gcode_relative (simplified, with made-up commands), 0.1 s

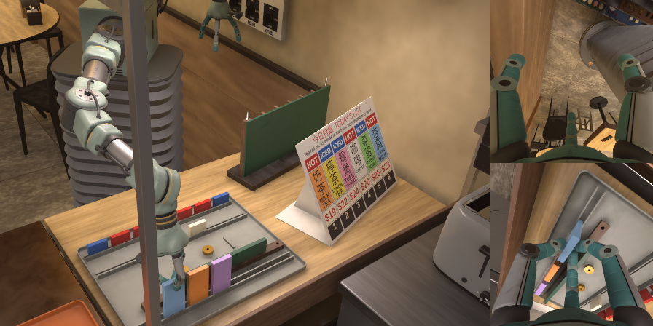R 334 -791 108, 13 -15 -98, -64 74 -20, 11, tips 0 -17 146, 10 7 145, -9 7 145. L 299 260 289, 0 0 -100, 0 -100 0, 142, tips 0 82 147, 71 -41 147, -71 -41 147. Base. Camera 525 -1626 974, -5 84 -54, 100 9 5

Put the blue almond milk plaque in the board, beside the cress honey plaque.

T1 G91 G1 X0.0 Y-0.1 Z18.5 A0.0 B0.0 C0.0 S0.0
